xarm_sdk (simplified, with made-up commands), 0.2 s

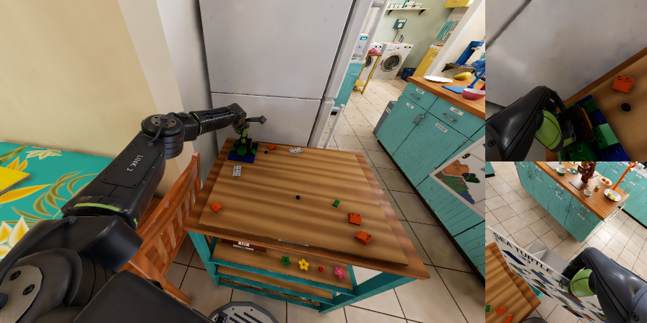R 478 -503 1289, 7 41 -91, 54 -78 -32, 0, tips 14 40 125, 18 53 126, 4 53 126, -13 51 121, -27 51 109. L 732 295 900, 5 0 -100, -97 -24 -5, 9, tips 18 -29 107, 18 -62 108, 7 -45 63, -10 -43 56, -22 -42 51. Base. Head 24 41. Camera 101 32 1359, 69 30 -66, 40 -92 0
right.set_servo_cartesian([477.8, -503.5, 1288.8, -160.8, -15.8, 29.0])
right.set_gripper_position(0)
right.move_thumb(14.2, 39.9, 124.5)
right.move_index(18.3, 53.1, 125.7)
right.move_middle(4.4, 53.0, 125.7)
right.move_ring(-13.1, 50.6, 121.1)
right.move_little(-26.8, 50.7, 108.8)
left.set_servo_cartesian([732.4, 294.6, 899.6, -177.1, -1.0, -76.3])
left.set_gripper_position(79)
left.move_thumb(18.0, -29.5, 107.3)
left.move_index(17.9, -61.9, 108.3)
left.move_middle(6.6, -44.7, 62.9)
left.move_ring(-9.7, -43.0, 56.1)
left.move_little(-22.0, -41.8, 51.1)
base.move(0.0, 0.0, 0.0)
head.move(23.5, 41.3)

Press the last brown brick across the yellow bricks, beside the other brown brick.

right.set_servo_cartesian([477.3, -503.3, 1289.8, -160.8, -15.8, 28.9])
right.set_gripper_position(4)
right.move_thumb(16.9, 59.6, 116.6)
right.move_index(19.3, 38.3, 119.5)
right.move_middle(4.5, 51.1, 124.9)
right.move_ring(-12.8, 48.3, 120.6)
right.move_little(-26.8, 50.6, 108.7)
left.set_servo_cartesian([731.9, 295.1, 899.0, -177.1, -0.9, -76.4])
left.set_gripper_position(0)
left.move_thumb(17.9, -33.1, 105.5)
left.move_index(19.1, -55.8, 105.4)
left.move_middle(6.7, -43.9, 63.4)
left.move_ring(-9.8, -43.2, 56.0)
left.move_little(-21.7, -41.8, 51.2)
